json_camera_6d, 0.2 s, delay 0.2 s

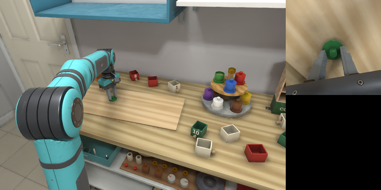R -166 4 1082, 6 83 56, -65 46 -61, 28. Camera 641, -6 -82 -57
{"arm": {"position": [-0.166, 0.004, 1.082], "rotation": [0.760, 0.326, -0.563, -0.647, 0.462, -0.607], "gripper": 0.028}}

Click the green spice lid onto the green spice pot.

{"arm": {"position": [-0.166, 0.009, 1.085], "rotation": [0.760, 0.326, -0.563, -0.647, 0.462, -0.606], "gripper": 0.000}}
